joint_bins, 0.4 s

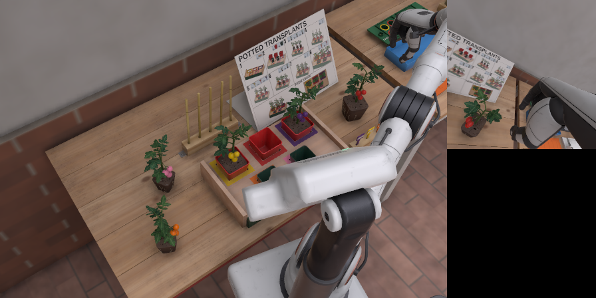R joints 56 55 41 16 70 -81, 621 -598 1092, 7 -1 -100, 99 -10 7, 27, tips 21 33 176, 22 101 178, 9 62 105, -14 57 94, -30 55 85. Torso joints 595. Base. Camera -211 353 2119, 54 -22 -82, -37 -93 0

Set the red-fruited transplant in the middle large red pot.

126 119 145 133 119 128 50 128 128 128 128 128 128 128 128 128 128 128 128 128 128 128 128 128 128 128
